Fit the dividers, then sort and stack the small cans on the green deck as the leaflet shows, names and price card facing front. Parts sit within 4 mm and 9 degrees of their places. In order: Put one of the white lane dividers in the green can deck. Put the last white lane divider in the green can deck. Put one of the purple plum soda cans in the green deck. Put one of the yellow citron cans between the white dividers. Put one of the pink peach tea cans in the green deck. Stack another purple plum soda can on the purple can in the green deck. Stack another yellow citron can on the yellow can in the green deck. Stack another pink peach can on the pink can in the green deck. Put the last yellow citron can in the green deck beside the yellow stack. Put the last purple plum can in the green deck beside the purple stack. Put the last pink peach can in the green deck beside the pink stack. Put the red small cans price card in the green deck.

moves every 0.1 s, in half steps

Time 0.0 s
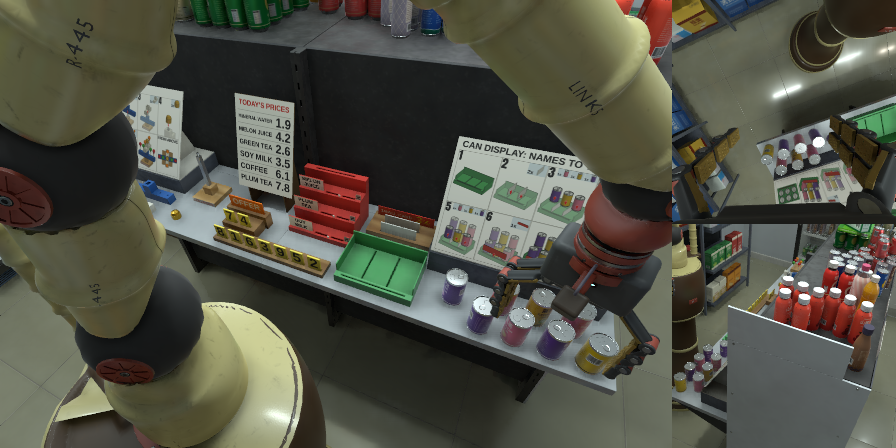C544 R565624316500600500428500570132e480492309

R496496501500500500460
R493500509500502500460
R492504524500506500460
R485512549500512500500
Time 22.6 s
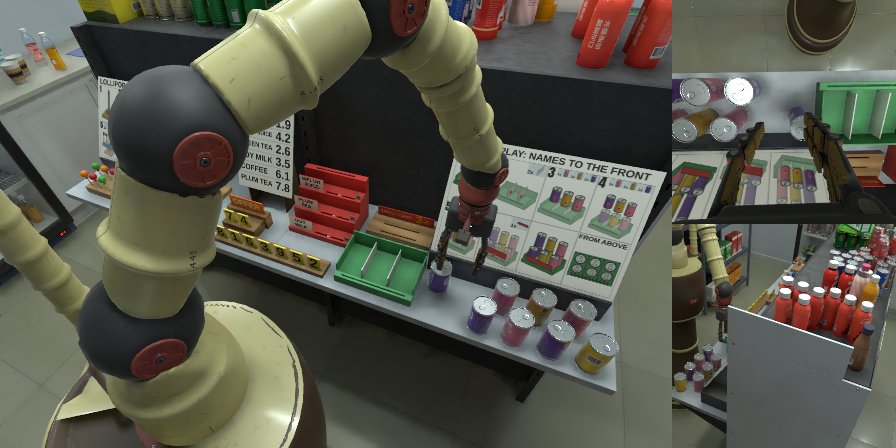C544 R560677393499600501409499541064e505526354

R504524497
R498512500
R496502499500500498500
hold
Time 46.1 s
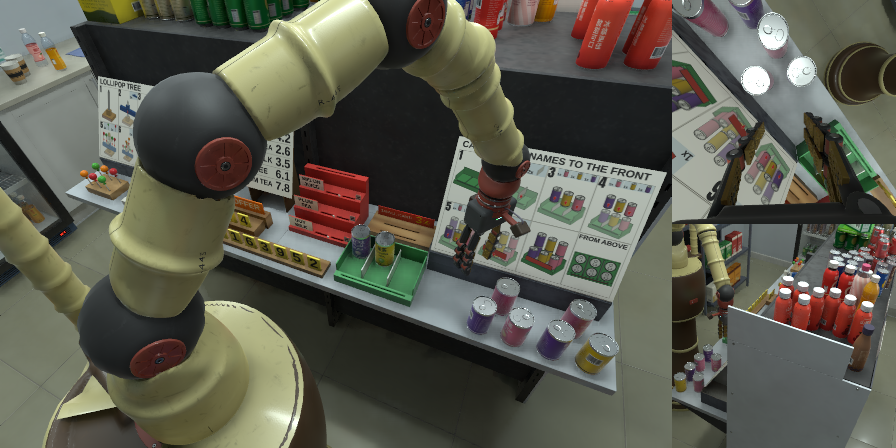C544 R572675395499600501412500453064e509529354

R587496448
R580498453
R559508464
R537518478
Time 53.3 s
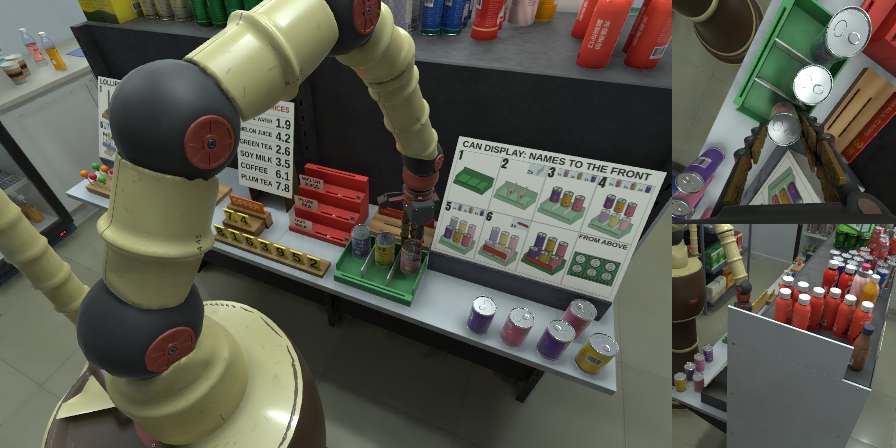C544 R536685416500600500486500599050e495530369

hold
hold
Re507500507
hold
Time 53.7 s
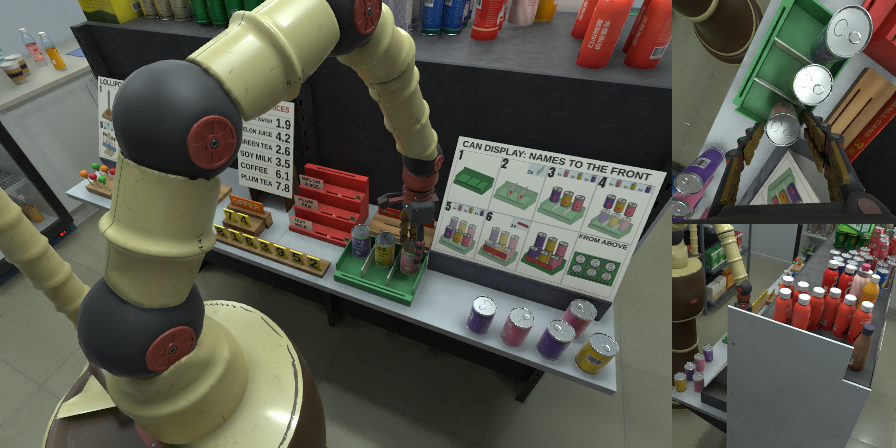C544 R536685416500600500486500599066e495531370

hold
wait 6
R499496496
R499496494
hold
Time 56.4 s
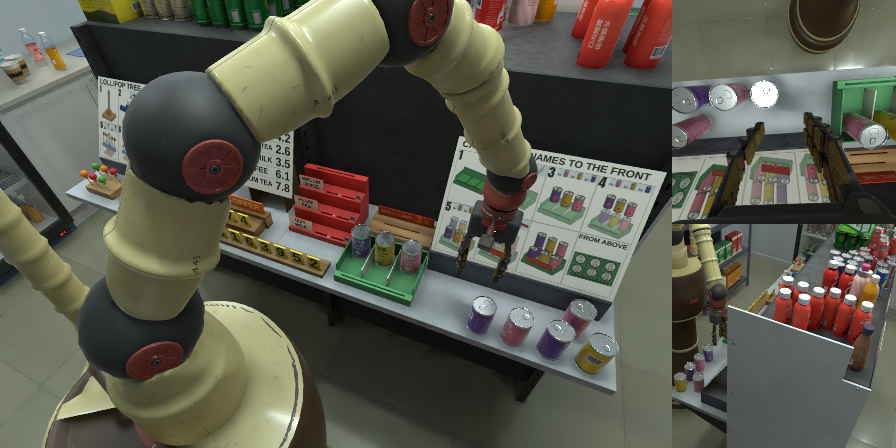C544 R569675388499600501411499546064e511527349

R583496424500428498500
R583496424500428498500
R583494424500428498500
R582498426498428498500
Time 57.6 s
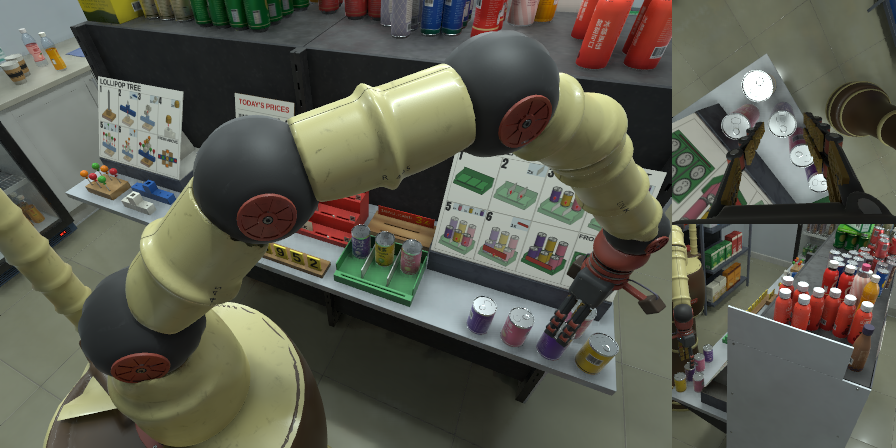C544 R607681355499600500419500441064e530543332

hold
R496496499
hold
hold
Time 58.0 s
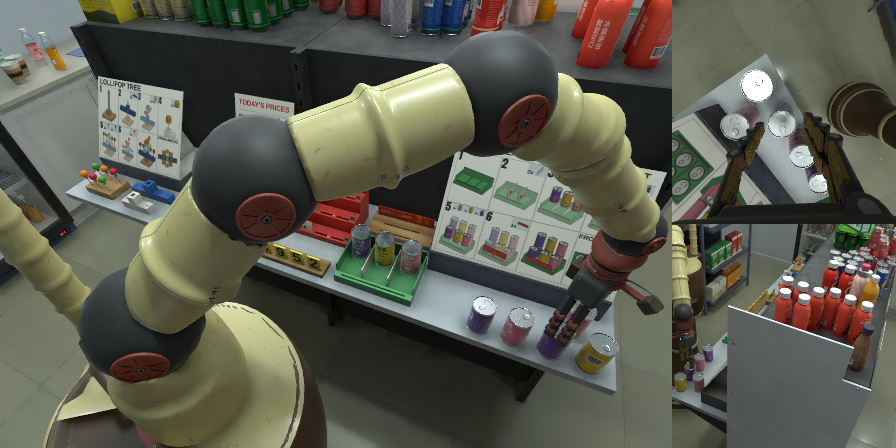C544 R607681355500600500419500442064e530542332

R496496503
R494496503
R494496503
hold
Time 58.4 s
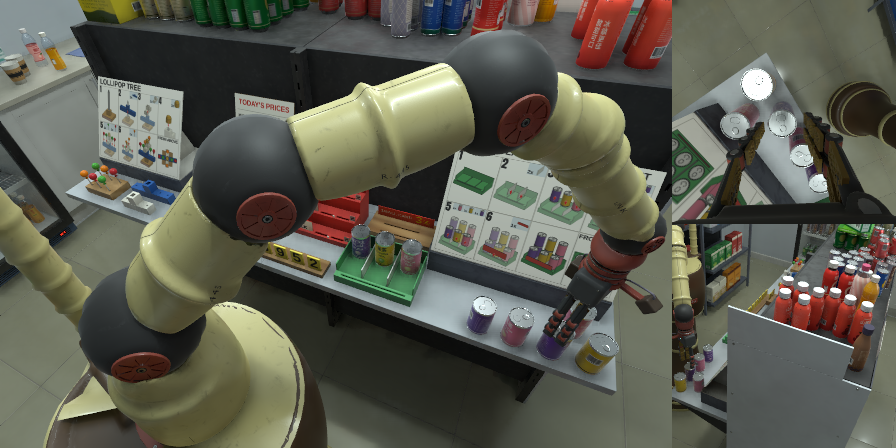C544 R607681355500600500419500442064e530542333

hold
R498506502
R497516507
R497528507
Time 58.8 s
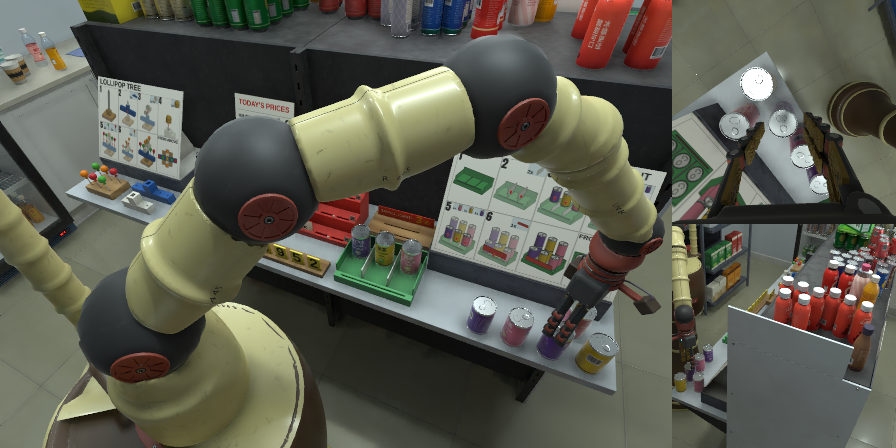C544 R607683356500600500419500442064e531544333

R497530505
R498526500
R498520500
hold
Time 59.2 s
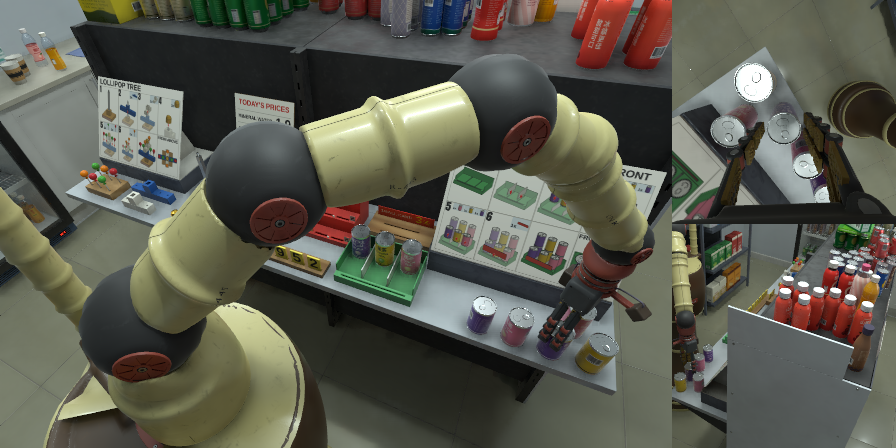C544 R607689357500600500419500442064e532548334

R496500501
hold
R496496499500500500481
hold
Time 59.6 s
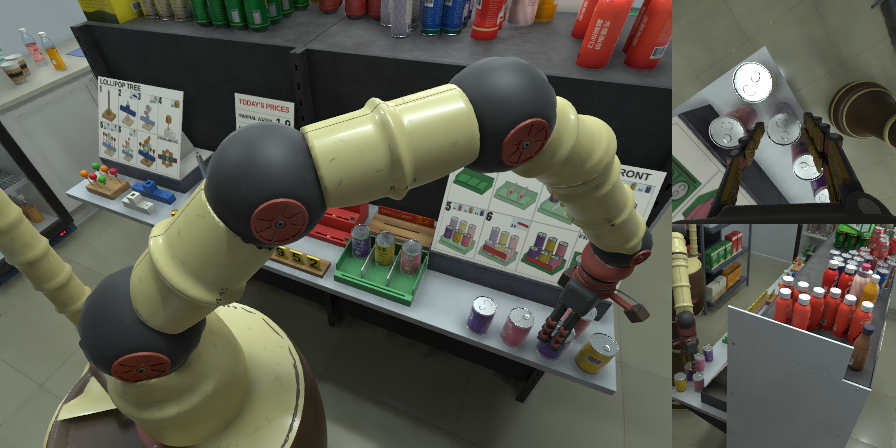C544 R607690357500600500419500442064e532549334

hold
hold
R496496501
hold
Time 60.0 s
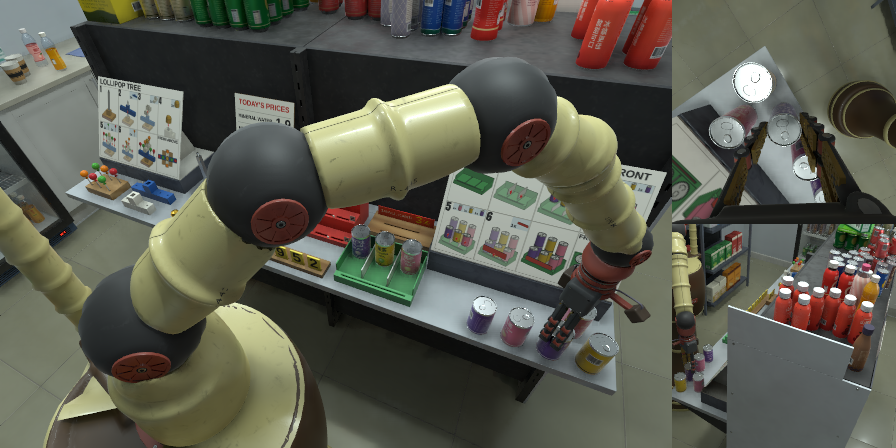C544 R607690357500600500419500442051e532549334

hold
hold
R496494501
R496480501
R498460500
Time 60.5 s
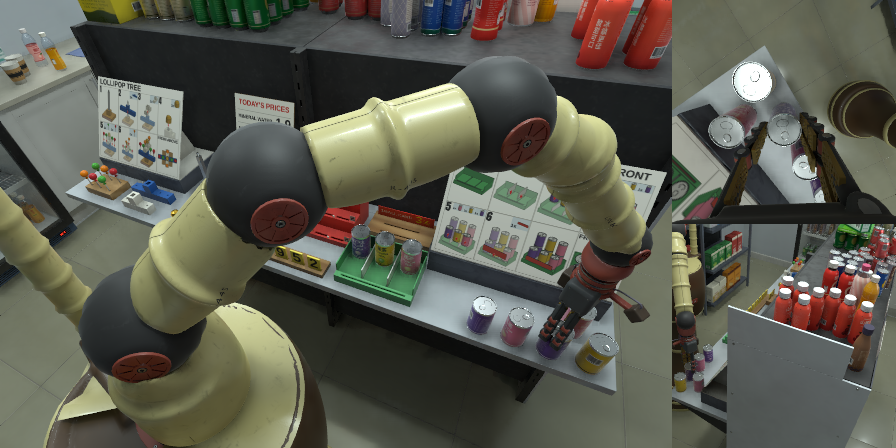C544 R607689357500600500419500442051e532548334

R498430500
R494408501
R485394508498504500500
R473396518498508500500
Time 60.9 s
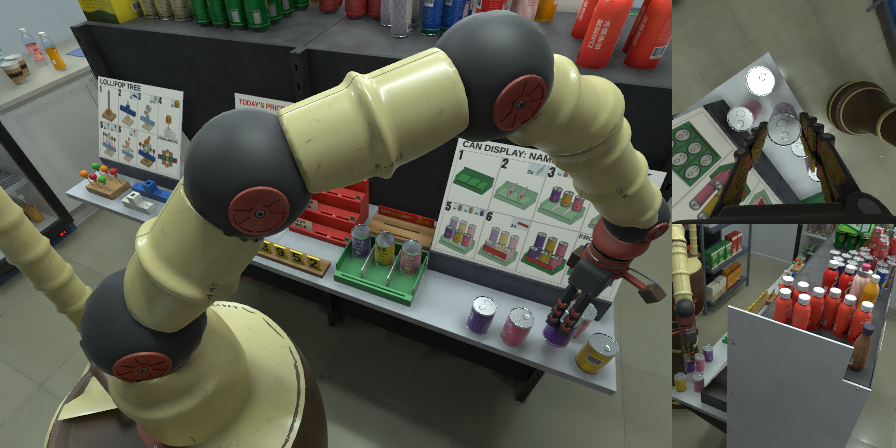C544 R606676357500600500419500442051e527537333

R453412534498514500500
R437432548496520503500
R422458559496526503500
R415476564496528503500
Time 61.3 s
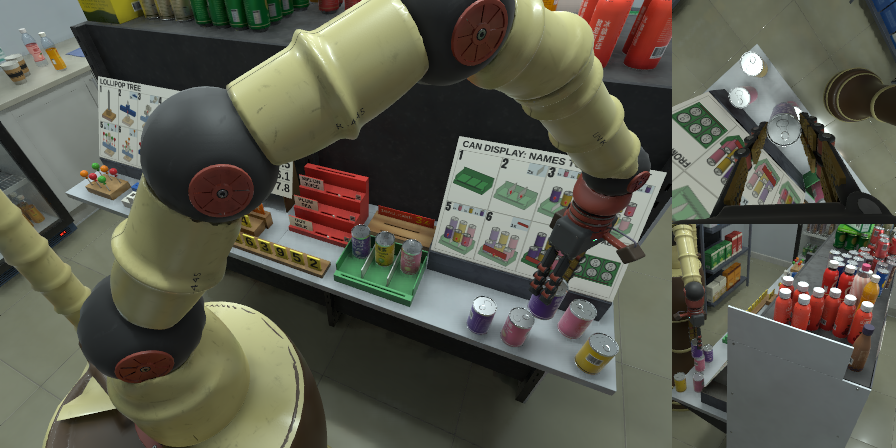C544 R594659366500600498411499454051e516525337

R409488565496530503500
R411488567496530503500
R409490567496530503500
R409492565496530501500
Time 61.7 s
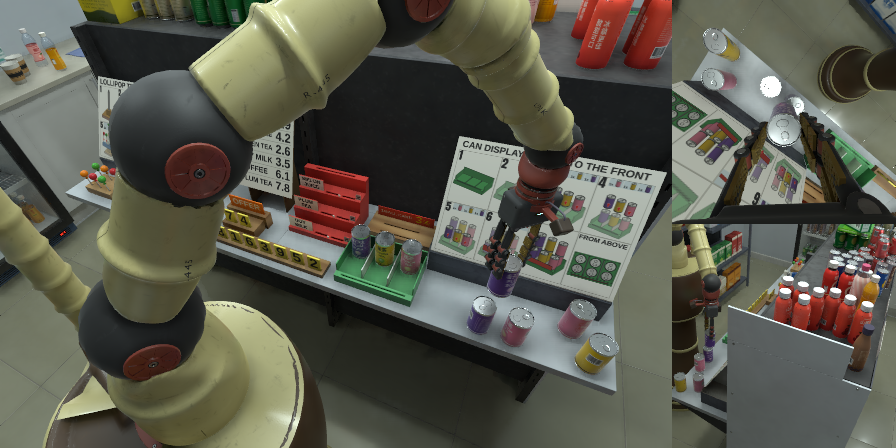C544 R576657380498600495403497475051e507519344

R409492565496530501500
R411490567496530501500
R411490567496530503500
R411492567496528501500
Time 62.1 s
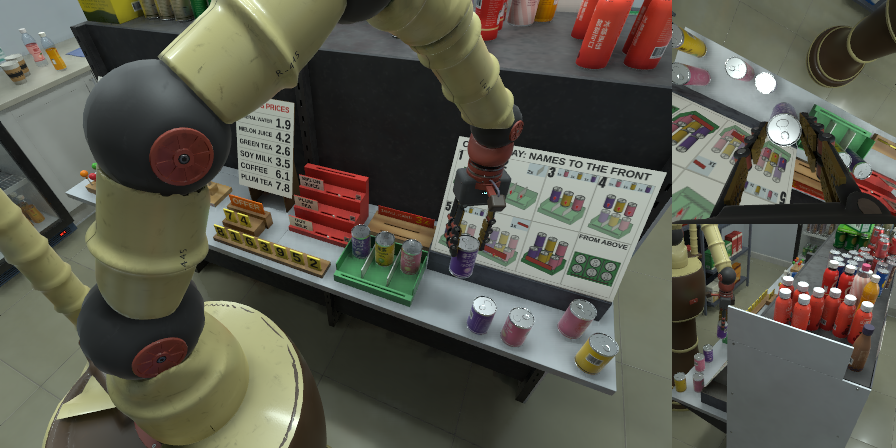C544 R558656394497600492400497496051e498516352

R411494565496528501500
R411492565496530501500
R413490564496530501500
R413490564496530501500
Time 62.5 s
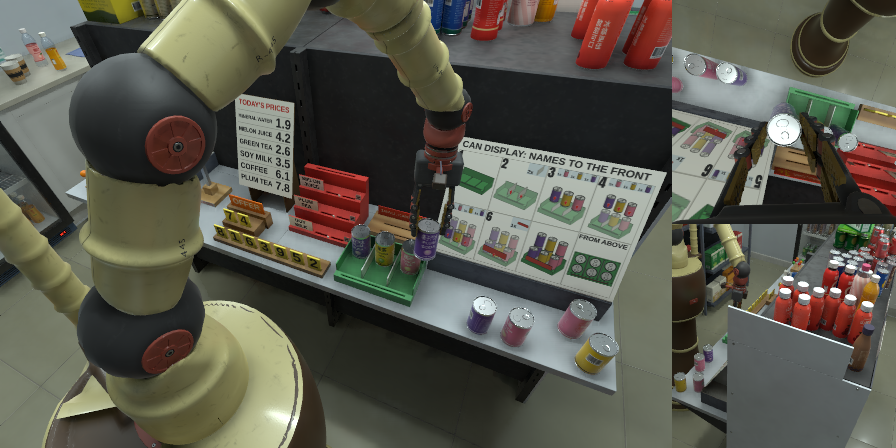C544 R539656408496599489402498518051e489515359

R413492564496530501500
R413492564496528499500
R413492562496528499500
R415490562496528499500
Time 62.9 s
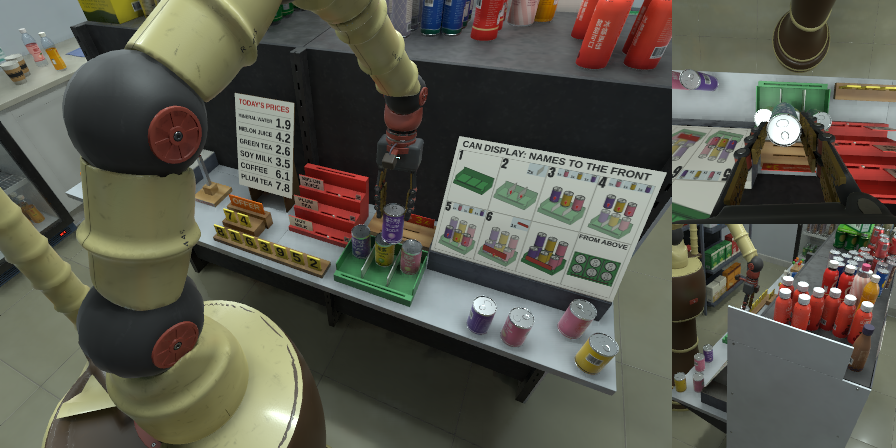C544 R521655421495599486407500538051e480515367

R420490559496528501500
R427494554498526500500
R445504539498520500500
R463516524498512500500
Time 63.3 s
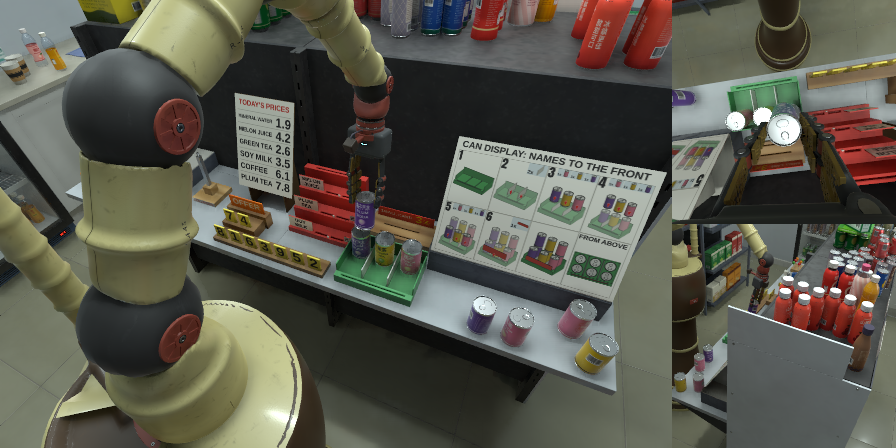C544 R506655433493599484416503554051e474516373

R483524509500506500500
R496526501
R501516496
hold
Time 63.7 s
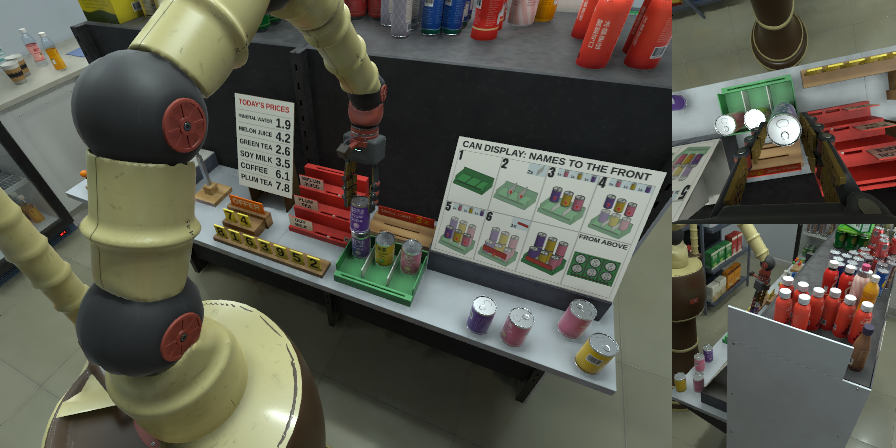C544 R504660435493598484417503556051e474520376

hold
hold
hold
hold
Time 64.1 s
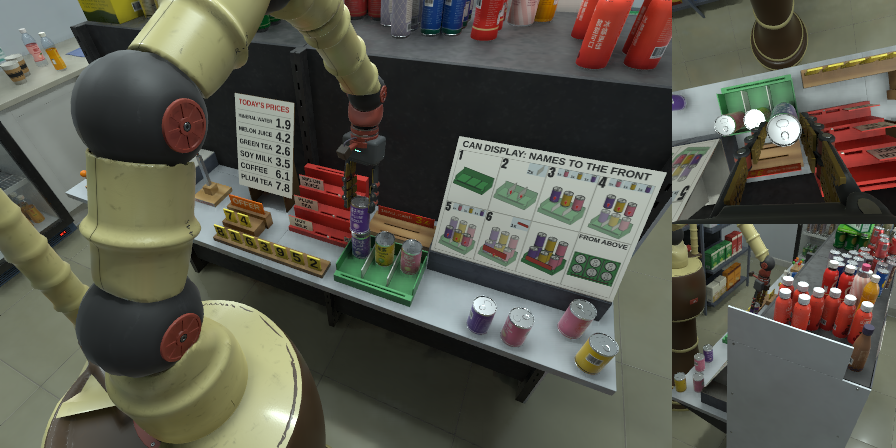C544 R504660435493599484417503556051e474520376

R503494493
hold
hold
hold
hold
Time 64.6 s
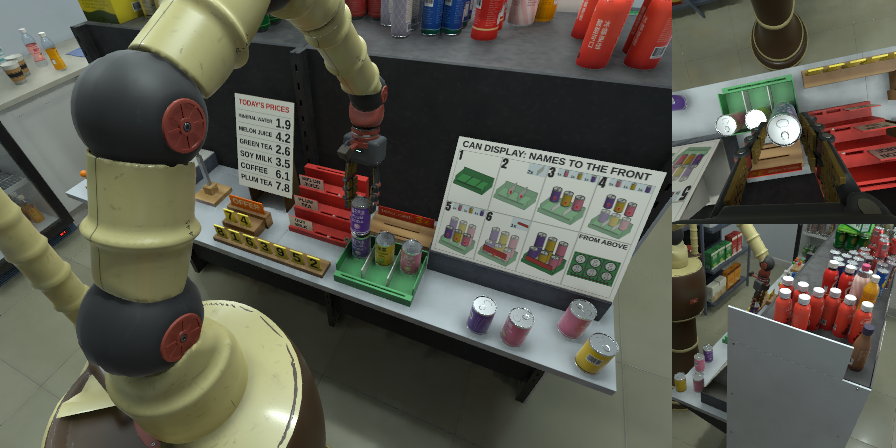C544 R504660434493599484417503556051e474519376

R500496498
R502498498
R502502498
R502504498
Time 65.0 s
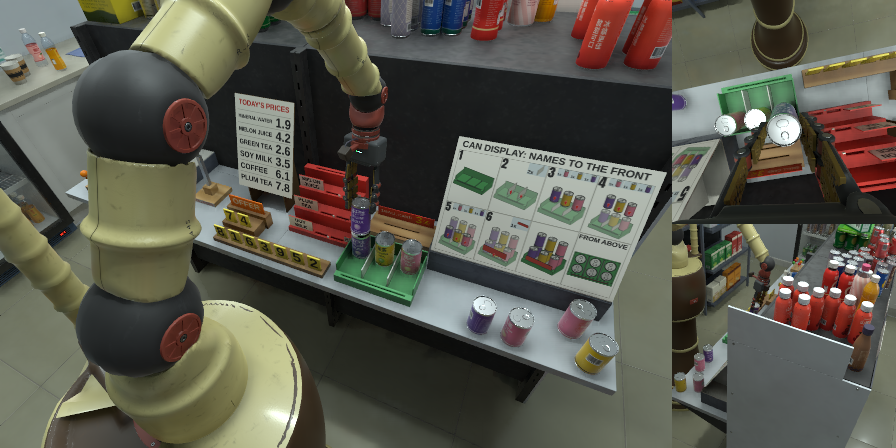C544 R504661434493598484417503556051e474520376

R500502498
R500500498
R499502496
R499502496
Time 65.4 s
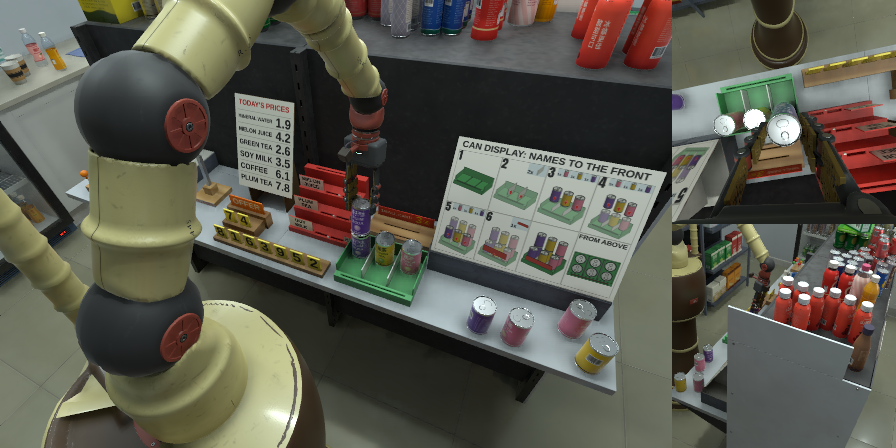C544 R504662434493599484417503556051e474521377

R499496496
hold
hold
hold
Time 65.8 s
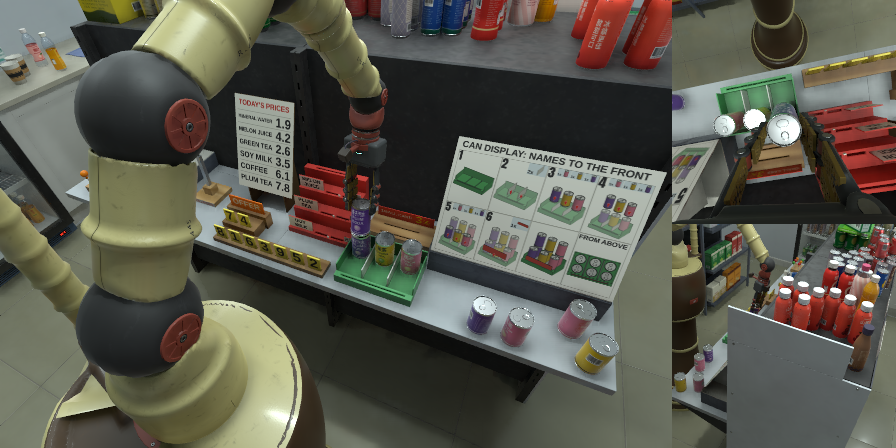C544 R504662434493598484417503556051e474521377

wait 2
R502494502
R505494503504500499500
R502496498510500496500
R496496488515500494500
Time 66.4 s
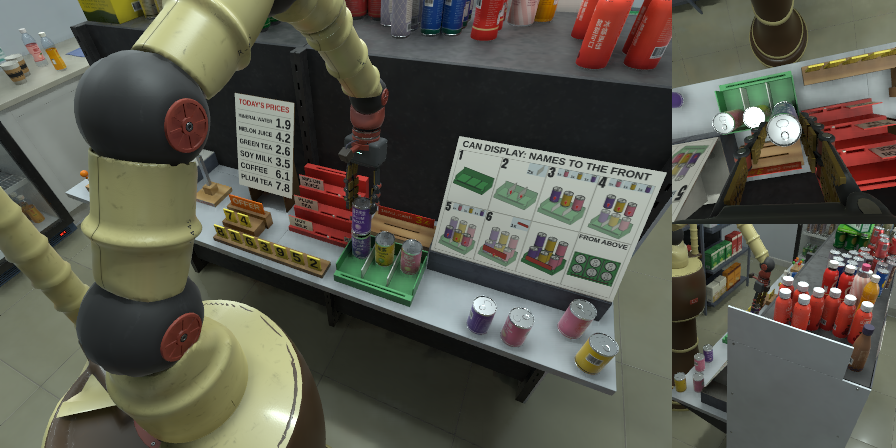C544 R505662435493599486417502556051e474520376

R491498481519500491500
R491500481517500491500
R494498487511500494500
R497500492506500497515
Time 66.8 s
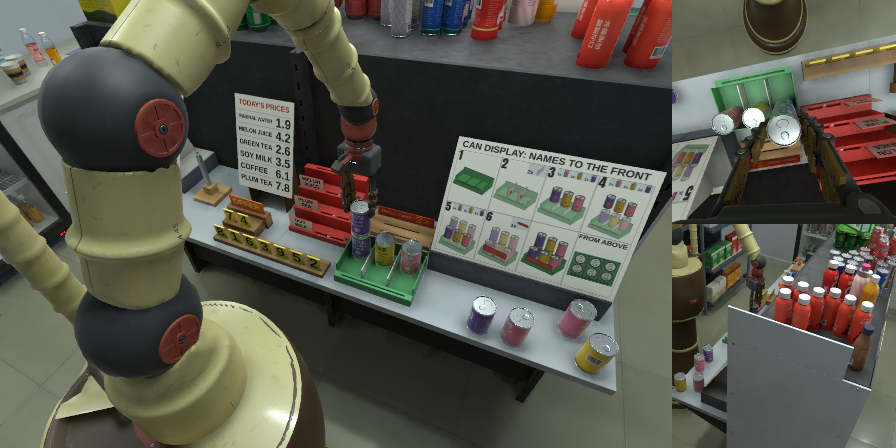C544 R503662432500600499417501556051e471515370

R499500496504500499513
hold
hold
R499496496
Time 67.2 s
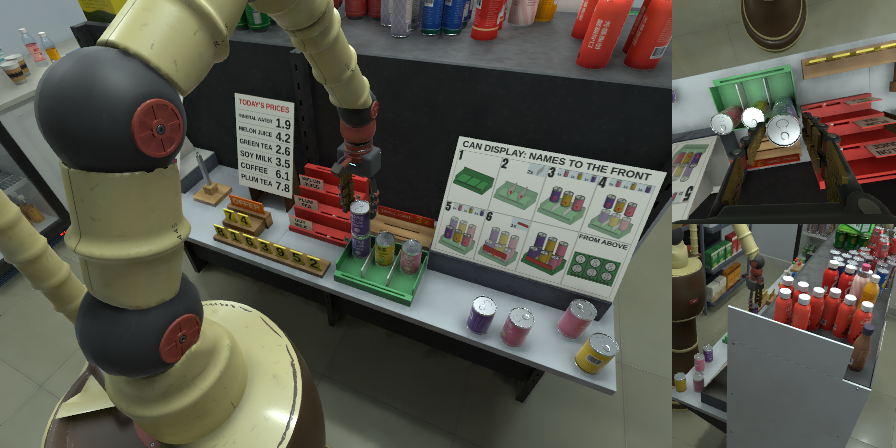C544 R503663432500600500417500556063e471515369

hold
hold
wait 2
R500480498
R501464496
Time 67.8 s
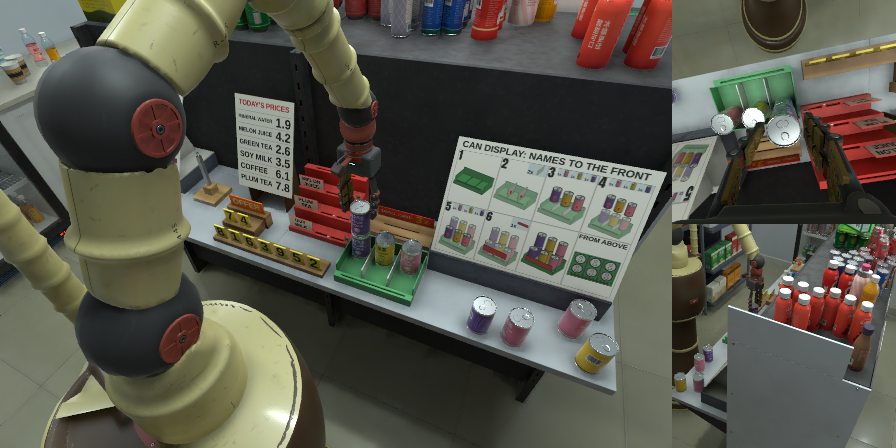C544 R503663432500600500417500556064e471514369

R505450493500498500500
R514452486500494500500
R532466475500486500500
R552488459498480500500
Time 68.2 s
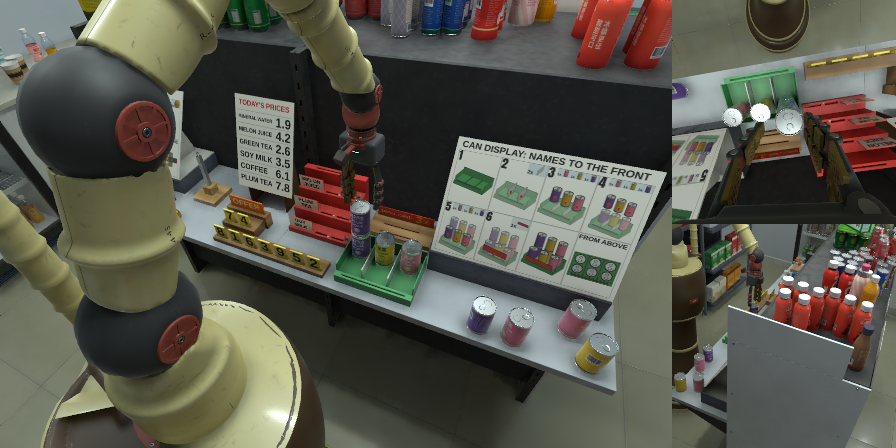C544 R505654431500600501416500554064e470509364

R573502446498474500500
R586506440500468500500
R591506433500464500500
R590506431500464498500
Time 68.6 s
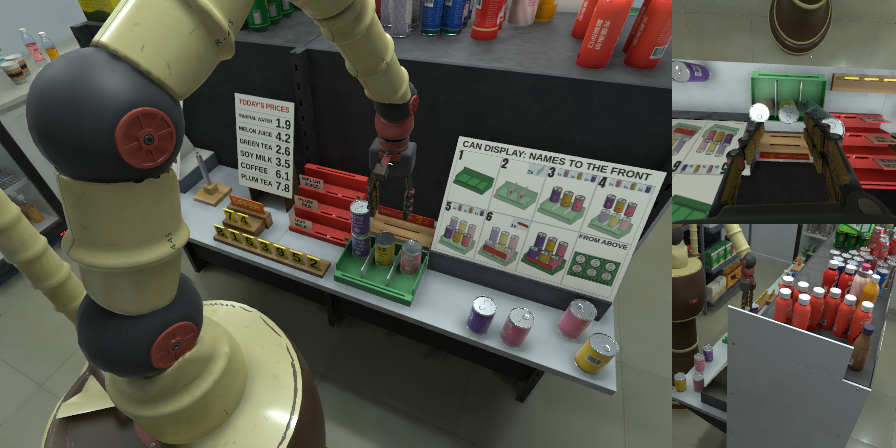C544 R523655418499600500405499532064e479510359

R590506431500466498500
R591506433500466498500
R591506435500464498500
R591506435500464498500
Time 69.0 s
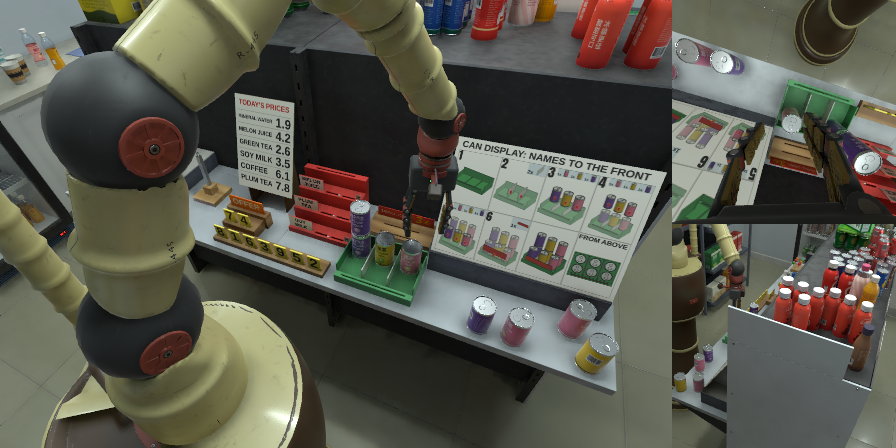C544 R542657405499600501400499507064e489512354

R591506433500464498500
R593506433498466498500
R590506431498466498500
R591506433500464498500
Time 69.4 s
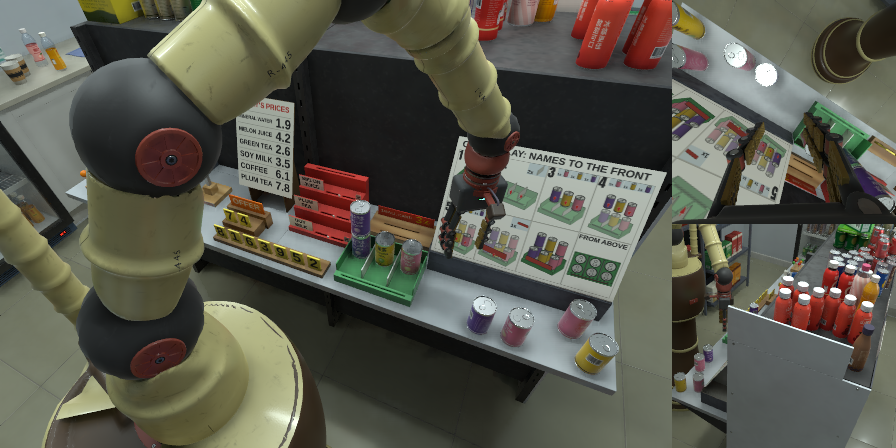C544 R559658393499600500401499485064e499516348

R591506435500464498500
R591506435500464498500
R589506435499466496500
R589506433499466496500
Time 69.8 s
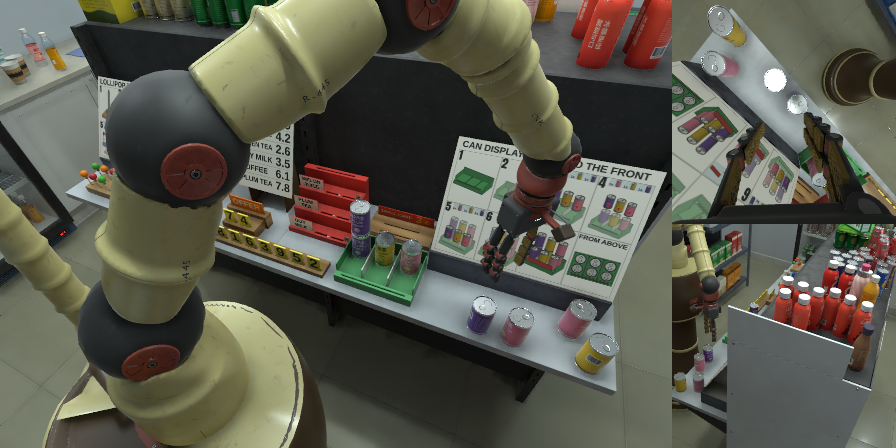C544 R581661378499600501410499457064e510522342

R589504433498466498500
R589506435498464498500
R589506437500464498500
R587506438500466498500
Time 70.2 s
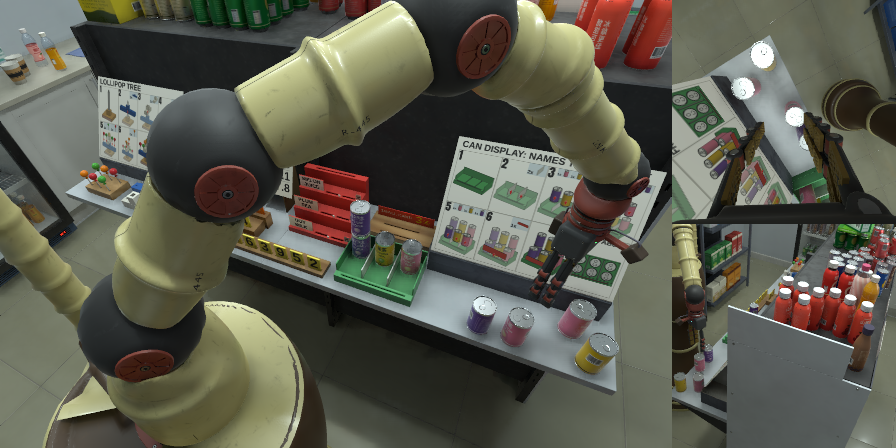C544 R600663365499600500424499435064e521530336

R587504436500466498500
R585508438500466498500
R578520443499468496500
R565536451500474498500
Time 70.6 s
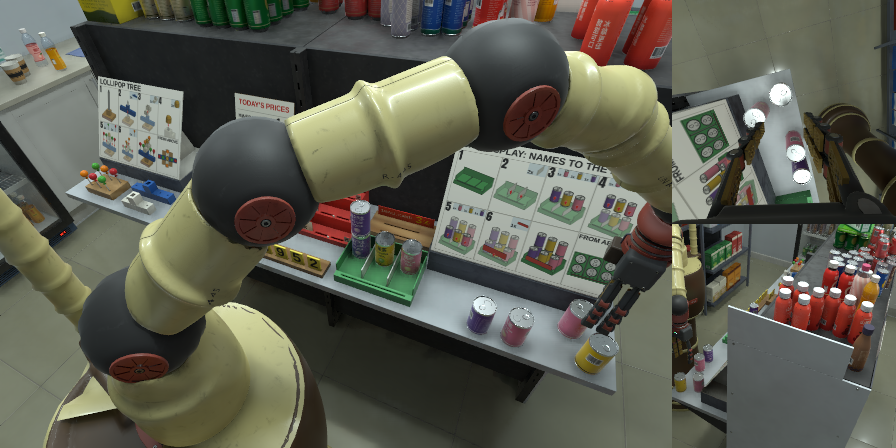C544 R618666352499600500442499419064e531541329

R543556467500482498500
R524566482500490498500
R507558495499496496500
R500536500
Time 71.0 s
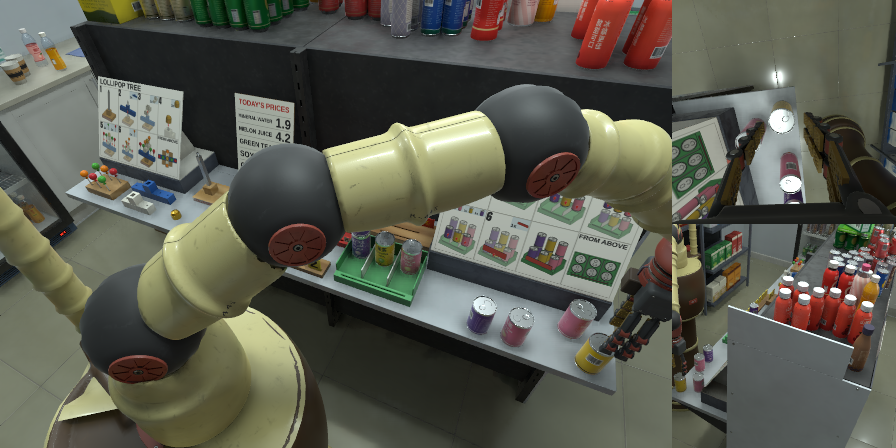C544 R626679347499600500450499414064e538553327

R496514503
hold
hold
hold
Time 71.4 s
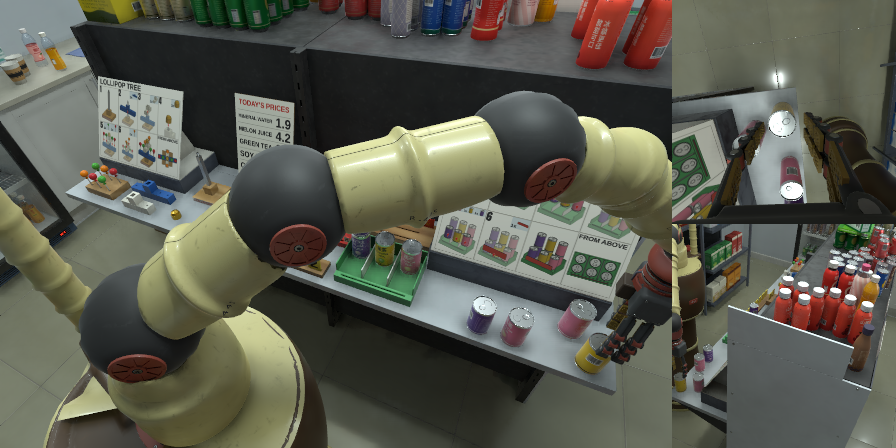C544 R625681347500600500449500414064e538554327

hold
hold
R494496501
R492496503
hold
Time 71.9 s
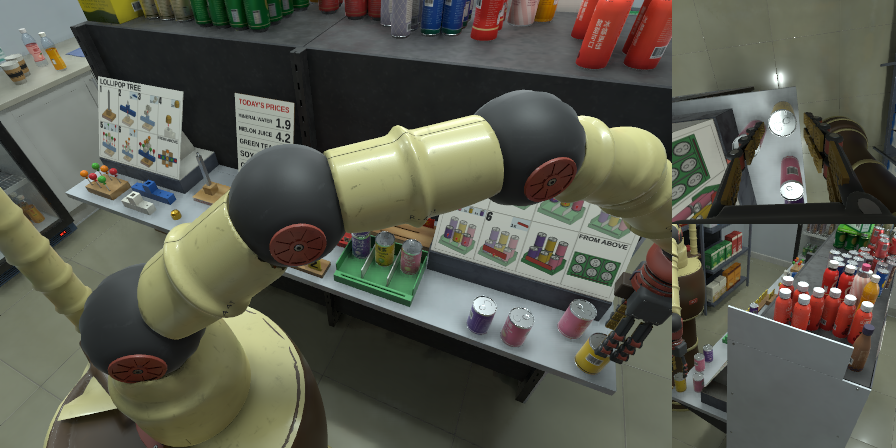C544 R625681347500600500449500414064e538554328

hold
hold
R494506503
R493516505
R493528507
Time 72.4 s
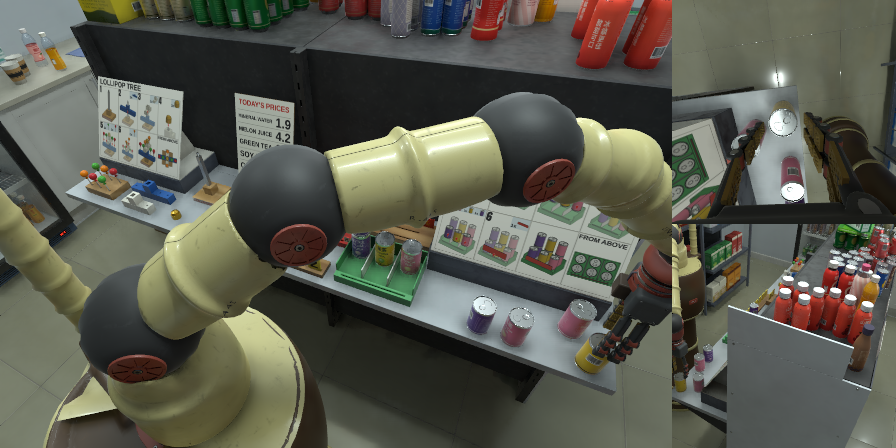C544 R625682348500600500449500414064e538555328

R495530505
R496528501
R496520499500498500481
R496510499
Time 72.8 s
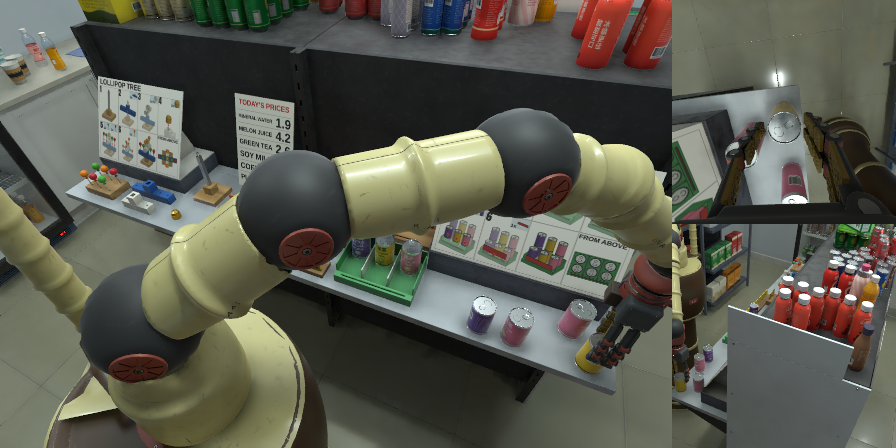C544 R625689348500600500450500413064e539560329

hold
hold
hold
hold
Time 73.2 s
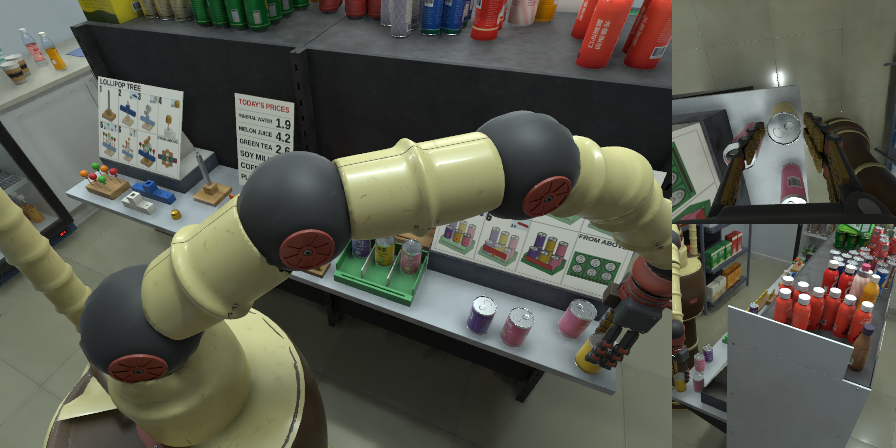C544 R624690348500600500450500413064e539560329

hold
hold
hold
hold
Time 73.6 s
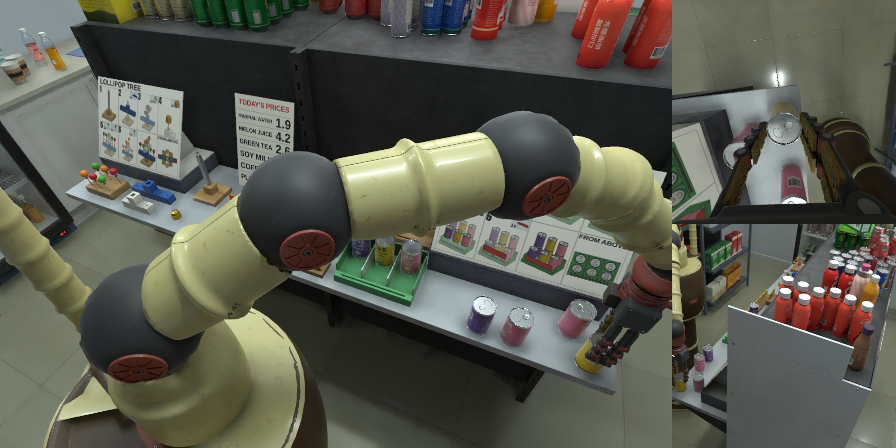C544 R624690348500600500450500413051e539560329

R496492501
R496480501
R496460501500502500500
R494428501500504500500
